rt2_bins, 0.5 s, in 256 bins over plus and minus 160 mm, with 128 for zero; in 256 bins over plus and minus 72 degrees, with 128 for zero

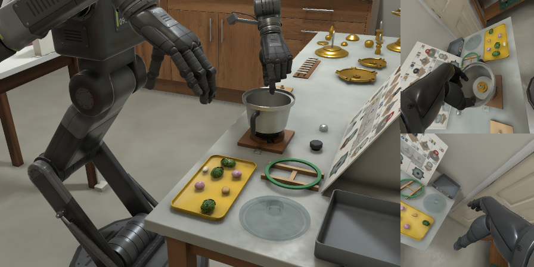R 424 -380 319, 0 0 -100, 100 0 0, 96, tips 15 -12 123, 21 106 124, 4 106 125, -13 107 122, -28 104 102. L 439 96 157, 2 0 -100, -54 84 -1, 29, tips 14 -16 124, 15 -78 125, 7 -43 74, -10 -40 66, -21 -39 60. Base. Camera 766 -984 584, -40 80 -46, 90 44 -3

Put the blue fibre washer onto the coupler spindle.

0 128 128 128 128 128 128 0 128 128 128 128 128 128 128 128 128 128 128 128 128 128 128 117 188 134 128 128 163 177 128 128 128 128 128 128 128 128 128 128 128 128 128 128 128 128 128 128
